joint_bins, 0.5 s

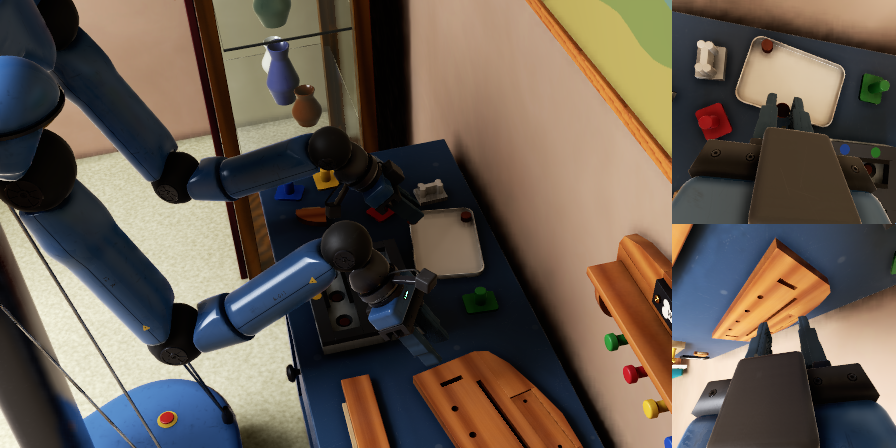R joints 9 15 111 -12 -92 -164, 593 -347 108, 50 -29 -82, 50 87 0, 37. L joints -26 23 92 -15 -79 23, 653 2 85, 63 -2 -78, -2 -100 0, 20. Torso joints 614. Base. Camera 336 -1272 1198, 10 75 -65, 98 -20 -8

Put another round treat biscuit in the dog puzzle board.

128 128 128 128 128 128 100 82 124 132 100 113 170 49 128 128 128 128
